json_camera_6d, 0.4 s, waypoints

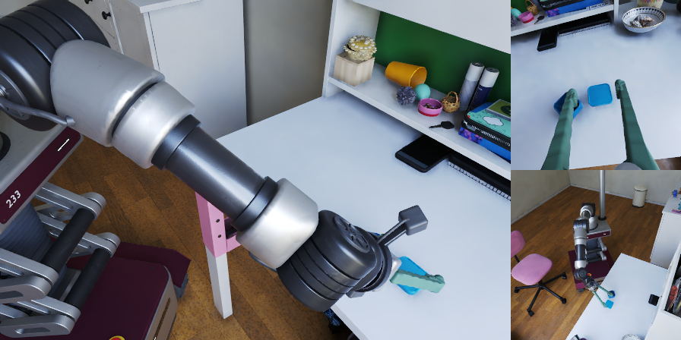R 230 139 567, 62 19 76, 58 53 -61, 77. Camera 521, -1 -76 -65
{"arm": {"position": [0.230, 0.139, 0.567], "rotation": [0.521, -0.826, -0.216, 0.585, 0.530, -0.615], "gripper": 0.077}}

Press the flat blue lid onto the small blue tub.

{"arm": {"position": [0.231, 0.139, 0.568], "rotation": [0.523, -0.825, -0.213, 0.586, 0.530, -0.613], "gripper": 0.061}}
